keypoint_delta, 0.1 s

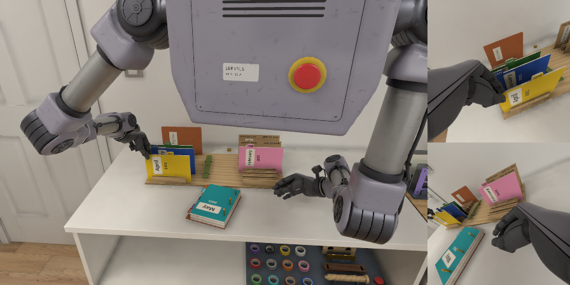R 211 608 804, -88 47 3, 11 15 98, 4, tips 15 37 125, 21 57 125, 5 57 125, -12 57 122, -30 58 110. L -271 560 980, 34 94 -3, -9 0 -100, 0, tips 15 -39 125, 21 -54 126, 5 -54 127, -11 -40 66, -27 -38 59. Base. Camera 690, -1 46 89, 100 2 0

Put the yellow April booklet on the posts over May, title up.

R500500500t500500500i500500500m500499500r500500500l500500500 L501500499500500505499500496t502484494i500505498m500508496r500499499l500500499 B500500500
